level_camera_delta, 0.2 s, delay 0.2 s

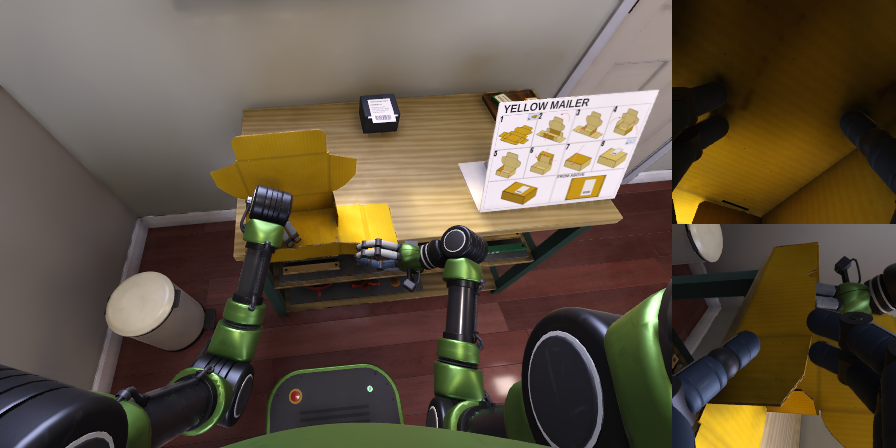R 65 696 326, -98 17 13, -16 -99 3, 30, tips 0 -24 145, 12 22 146, -12 23 147. L -143 739 426, 14 99 7, -60 2 80, 70, tips 0 45 145, 12 -43 146, -12 -43 147. Base. Head -5 59. Camera 759, 0 86 52, 100 0 0

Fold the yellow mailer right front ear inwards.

R479497561500500500501t500500500m500500500 L500511498499500499498t500497501i500498502m500500500 B500500500
